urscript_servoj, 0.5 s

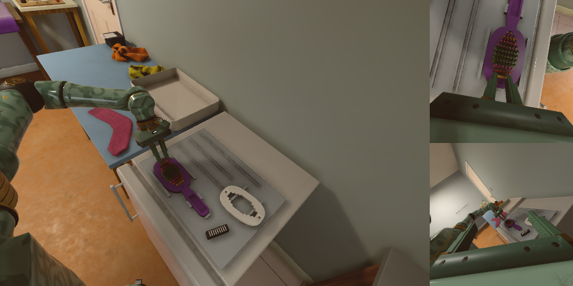R joints 21 56 20 128 -70 70 -29, 384 -196 335, 31 95 -5, 87 -30 -39, 110. L joints 89 82 -88 108 -95 82 -83, 420 385 46, 8 -45 -89, -99 -16 0, 18. Torso joints 277. Camera 300 -51 613, 42 53 -74, 84 -54 10
servoj([0.3697, 0.9770, 0.3469, 2.2267, -1.2289, 1.2218, -0.5113]) # right
rq_move(0) # right
servoj([1.5614, 1.4349, -1.5383, 1.8845, -1.6628, 1.4235, -1.4549]) # left
rq_move(212) # left
set_torso([0.277])

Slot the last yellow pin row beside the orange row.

servoj([0.3729, 0.9780, 0.3435, 2.2259, -1.2282, 1.2219, -0.5113]) # right
servoj([1.5553, 1.4354, -1.5404, 1.8925, -1.6643, 1.4124, -1.4453]) # left
rq_move(230) # left
